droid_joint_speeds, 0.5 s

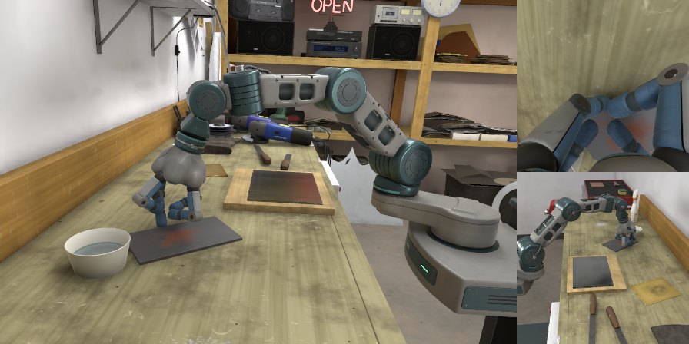R joints 30 -56 44 58 9 59 -129, 740 139 18, 33 7 -94, -79 56 -23, 0, tips 0 2 156, 21 0 124, 0 21 125, -21 0 125. Torso joints 520. Camera 528 844 337, 3 -96 -28, -100 -4 4

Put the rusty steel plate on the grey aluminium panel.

[-0.02, -0.21, -0.05, 0.06, 0.01, 0.11, 0.04, 1.00, 0.000, -0.003, 0.003, 0.000, 0.000, 0.000, 0.000, 0.000, 0.000, 0.000, 0.000, 0.000, 0.000]
